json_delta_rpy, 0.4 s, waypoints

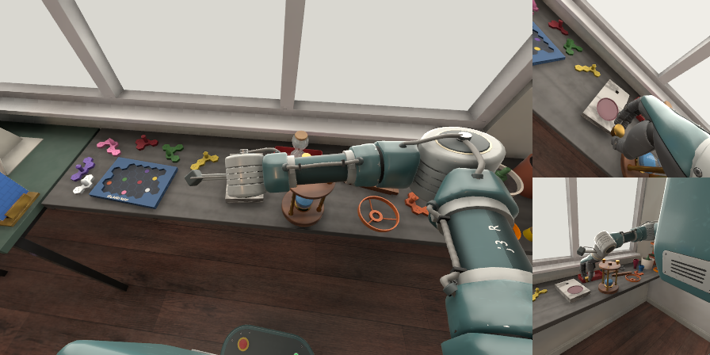R 462 128 146, 1 0 -100, 97 22 1, 19, tips 15 29 124, 24 63 125, 6 63 125, -10 42 56, -22 42 51. Base. Camera 127 12 660, 59 11 -80, 18 -98 0

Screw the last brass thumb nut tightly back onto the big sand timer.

{"arm": {"position": {"x": 2.3, "y": -22.5, "z": 24.9}, "rotation": {"roll": -0.1, "pitch": 0.0, "yaw": 38.2}, "grip": 0.04, "thumb": {"thumb_x": 0.6, "thumb_y": 11.1, "thumb_z": -3.0}, "index": {"index_x": -1.2, "index_y": -6.7, "index_z": -2.0}, "middle": {"middle_x": -0.6, "middle_y": -5.1, "middle_z": -2.2}, "ring": {"ring_x": -0.4, "ring_y": 0.3, "ring_z": -0.3}, "little": {"little_x": 0.3, "little_y": 0.1, "little_z": -0.3}}}
